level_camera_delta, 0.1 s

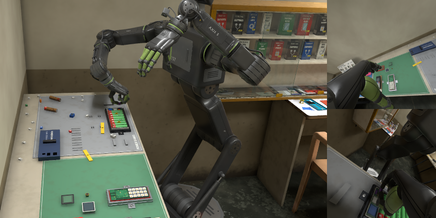R -157 802 1716, 0 100 0, 97 0 24, 2, tips 17 34 106, 18 56 108, 6 45 63, -10 42 56, -22 42 51. L 3 429 1222, 0 100 0, 83 0 56, 96, tips 15 12 123, 21 -106 124, 4 -106 125, -13 -107 122, -28 -104 102. Base. Camera 840, 3 43 90, 100 -7 0

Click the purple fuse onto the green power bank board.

R499511501499504498498t501505498i501493496m500499501r500500500l501499501 L500500500 B500500500
